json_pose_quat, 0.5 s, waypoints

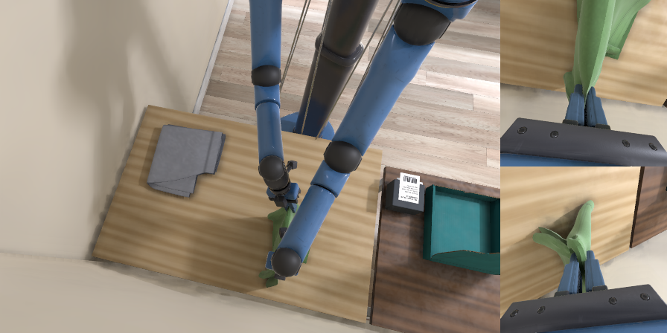R 488 210 221, 6 46 -89, -38 83 40, 12. L 661 290 208, 0 0 -100, -40 91 0, 7. Base. Camera 736 248 1280, -25 -21 -94, -61 79 -2
{"right": {"position": [0.488, 0.210, 0.221], "rotation": [0.076, -0.179, 0.955, 0.225], "gripper": 0.012}, "left": {"position": [0.661, 0.290, 0.208], "rotation": [0.001, 0.207, -0.978, -0.001], "gripper": 0.007}, "base": [0.000, 0.000, 0.000]}

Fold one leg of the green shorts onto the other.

{"right": {"position": [0.487, 0.210, 0.221], "gripper": 0.006}, "left": {"position": [0.661, 0.289, 0.194], "rotation": [0.000, 0.208, -0.978, 0.000], "gripper": 0.039}}
